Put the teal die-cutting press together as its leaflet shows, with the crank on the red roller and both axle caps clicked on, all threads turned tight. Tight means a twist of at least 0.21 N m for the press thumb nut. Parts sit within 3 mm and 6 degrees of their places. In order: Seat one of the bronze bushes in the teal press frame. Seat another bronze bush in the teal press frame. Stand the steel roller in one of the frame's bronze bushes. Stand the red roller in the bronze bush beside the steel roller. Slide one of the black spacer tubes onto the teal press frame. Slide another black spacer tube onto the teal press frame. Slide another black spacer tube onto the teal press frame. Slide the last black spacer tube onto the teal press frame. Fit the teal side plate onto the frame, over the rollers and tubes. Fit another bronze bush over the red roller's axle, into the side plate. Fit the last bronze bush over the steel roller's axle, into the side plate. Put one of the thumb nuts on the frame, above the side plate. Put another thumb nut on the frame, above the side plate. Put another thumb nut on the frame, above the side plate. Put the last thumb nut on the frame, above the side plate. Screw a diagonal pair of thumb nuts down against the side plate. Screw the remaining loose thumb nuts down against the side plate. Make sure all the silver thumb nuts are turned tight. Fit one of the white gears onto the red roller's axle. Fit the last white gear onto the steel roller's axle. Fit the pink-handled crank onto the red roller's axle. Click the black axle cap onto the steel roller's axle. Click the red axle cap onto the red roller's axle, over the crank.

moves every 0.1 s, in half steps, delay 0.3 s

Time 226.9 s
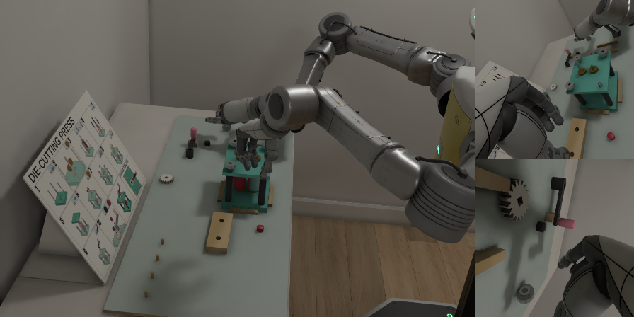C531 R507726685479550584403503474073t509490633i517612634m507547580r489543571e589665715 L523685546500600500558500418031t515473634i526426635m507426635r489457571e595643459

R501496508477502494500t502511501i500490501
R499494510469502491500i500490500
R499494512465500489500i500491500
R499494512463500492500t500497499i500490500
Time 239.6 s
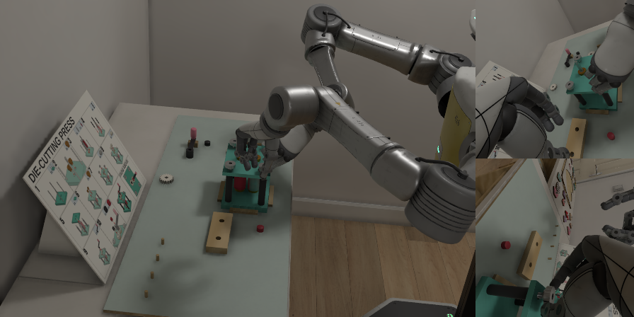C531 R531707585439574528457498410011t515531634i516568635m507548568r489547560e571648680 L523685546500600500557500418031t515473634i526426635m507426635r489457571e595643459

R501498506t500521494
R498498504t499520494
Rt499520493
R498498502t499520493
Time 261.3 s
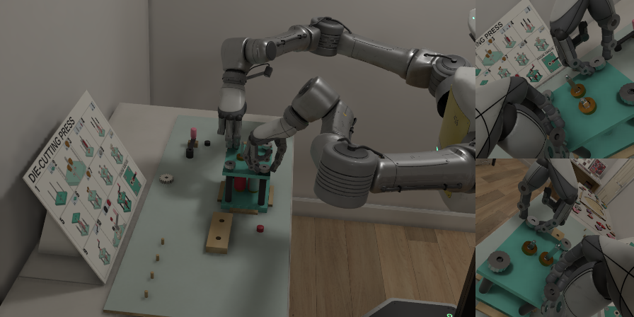C531 R512708617501600502467502405022t516533634i526572635m507571636r489544571e580659703 L531708586500600499597500478023t515471634i526431636m506432636r489457571e564656490

R504498500498600504500t501516495m500492496r500500497 L500498500502600500500t501485496i498512497m500509497r500500497
R504498498498600504500t501516495r500500497 L500498500504598500500t501485496r500500497
R504496498498580502500t501516495m499492497r500500497 L500496500504580500500t501485495m500508497r500500497
R502496498500542502500t501516495r500501497 L502496500504542500500t501485495i498512496r500499497
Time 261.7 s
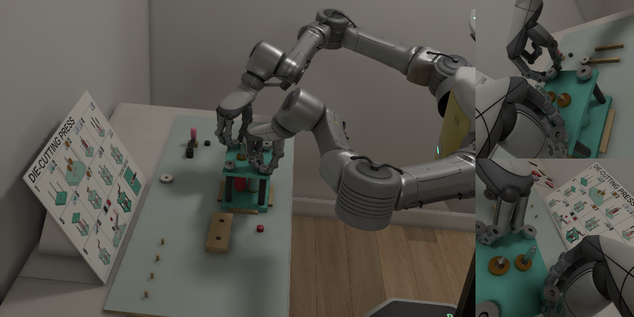C531 R512708617501600501412501452019t516534634i526570635m507569635r489544567e581658705 L530708585500600498556498417020t516467634i526430636m506433635r489456568e571655480

Rt501516495r500501497 L502498500502512500500t501485495r500499497
Rt501516495r500501497 Lt500487497i499510497m500506498r500499497
Rt501514496i498493498m500493497r500501498 Lt500486496i499511496m500507497r500499497
Rt501511497i498495498m500494498 Lt500485495
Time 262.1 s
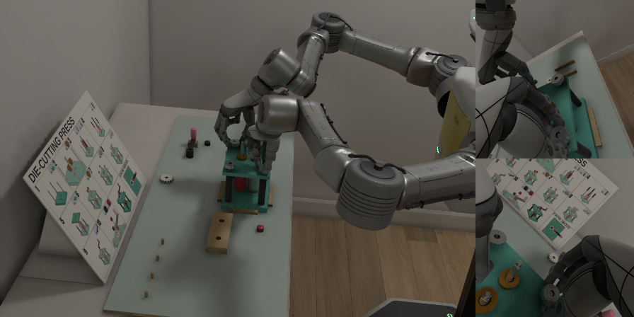C531 R512708617500600500401500487019t516533634i526570636m506569635r489545563e579659701 L530708585500600500523500403019t516467634i526431636m506433635r489456564e571655480

Rt501511497r500502499 Lt500484495r500499499
R502496498t501511497 Lt500485495r500499499
R502494498t501511497 Lt500485496
Rt501512497 Lt500485496
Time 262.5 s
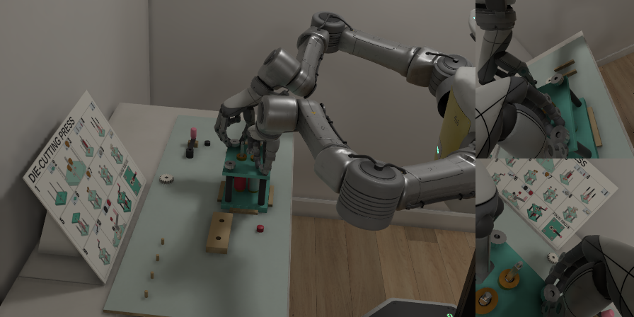C531 R512708617500600500401500487020t516533634i525570635m507569635r489547560e578659701 L530708585500600500523500403019t516467634i527431635m506433635r489454560e571655480

Rt501513496i499494498 L504496500t500485496
Rt501515495i499493498m500493497 Lt500484495
R502496498500506500500t501513497i500494499m500494498 L502498500500506500500t500487497i498509498m500505498
R502496498500538500500t500505499i500498500m500498499 L502498498498538500500t500495499i499503499m500502499e482530520
R502496496500574500500t500499500i500501500m500501500 L502498498500574500500t500501500i500499500m500499500
R502496496500538500500 L502498498502538500500
R502498498502462500500t500499500i499501500m500501500e512500523 L502498498500462500500t500501500
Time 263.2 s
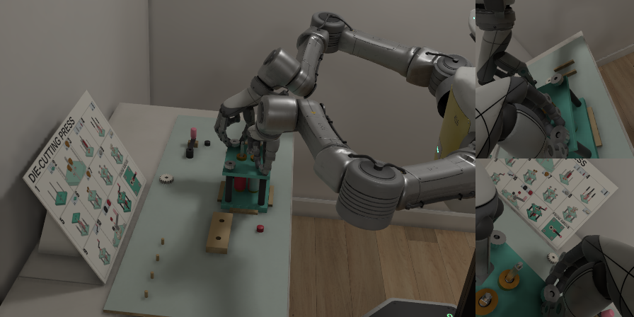C531 R512708617501600500400501492020t516533634i526570635m507569635r489547560e577659698 L530708585500600500519500402020t516468634i527431636m506433635r489454560e570657481

R504498504502414500500i500502500 L504496500498412500500t500501500i500500499m500499500e520484474
R505498506500400502500t500499500i500503500m500503500 L506496503500398500500t500503500i500499500m500498500
R502500504498396500500t500498500 L504500502502396502500i500498500m500497500
R500500504498396500500i500501500m500502499 L502498502500396502500m500498499
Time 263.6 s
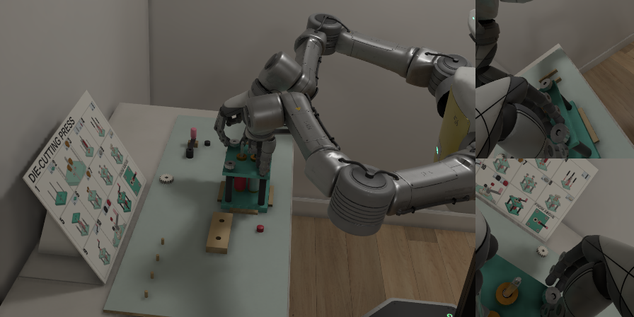C531 R512708616501600501400501495025t515530634i525571635m507571636r489547560e578658700 L530708585500600499515499401023t515469634i527427636m506431635r489454560e570657480

R498498504498398500500r500498504 L504498504500396502500t500501500i499500500m500498500r500501503
R498498504498398498500t500499500r500499505 L504496504500396502500t500501500r500501506
R500498500498396498500t500502500m500499500r500497510 L502498504500396502500t500499501i499502500m500501501r500503511e457494578
R502498498498394498500t501506500i500496500m500496500r500498508 L500498504498394502500t501496500i499505500m500505500
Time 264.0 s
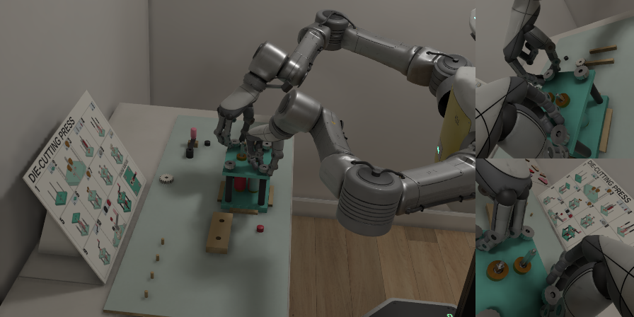C531 R512708617500600502431501428029t515528634i525573635m507574635r489547560e582659706 L530708585501600499579499438028t515471634i527426636m506428635r489454560e568659483

R504498498498400498500 L502496504498400502500t501495500i499506500r500501505e463460600
R504498498498470498500t501505500i500496500m500496500 L502496502498470502500t500499500i500506500m500506500
R504498500500554498500t500499500i500501500m500496500 L502494502498554502500t500497500i500501500m500501500
R506498499502598500500i500501500m500496500 L504496498498598502500t501491498i500502499m500502499r500500499
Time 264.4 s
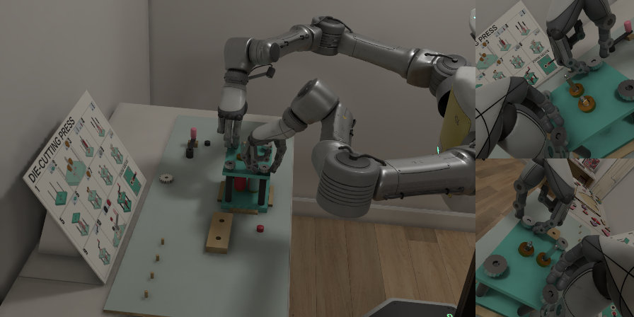C531 R511708617499600501499501400024t515531634i525572635m507571635r489544571e575664695 L530708586501600501600499510025t515471635i526430636m506430636r489457571e560655500

R506498497500604500500t501504499i499497500m500499500e535456547 L504496496500604502500t502484496i499505498m500505497r500500497
R506500497498602500500t501512497i499493499m500496498r500500498e523468528 L502498496502602502500t502482494i498508497m500508496
R506500497498600500500t502519495i499491498m500494497r500500497e509508515 L500498496504600500500t501484495i498509497r500500497
R506500497498598502500t502519494i499491497m500492496r500500497 L500496496504600500500t501484495i498510497m500510496r500500497
